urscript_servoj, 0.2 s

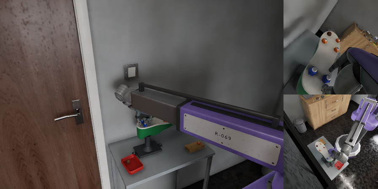R joints -19 86 219 -33 -103 114, 709 116 210, 0 0 -100, -14 -99 0, 14, tips 14 24 122, 15 71 123, 7 34 79, -9 30 75, -18 32 66. Torso joints 694. Base. Camera -52 488 755, 83 -39 -41, -43 -90 -2
servoj([-0.3324, 1.5093, 0.219, -0.5821, -1.8018, 1.9965])
rq_move(217)
set_thumb([0.014, 0.024, 0.122])
set_index([0.015, 0.071, 0.123])
set_middle([0.007, 0.034, 0.079])
set_ring([-0.009, 0.030, 0.075])
set_little([-0.018, 0.032, 0.066])
set_torso([0.694])
set_base([0.000, 0.000, 0.0000])

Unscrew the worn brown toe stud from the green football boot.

servoj([-0.3131, 1.5358, 0.214, -0.5871, -1.8009, 1.9516])
set_thumb([0.015, 0.024, 0.122])
set_middle([0.007, 0.035, 0.082])
set_ring([-0.008, 0.032, 0.078])
set_little([-0.018, 0.033, 0.070])
set_base([0.000, 0.000, -0.0003])
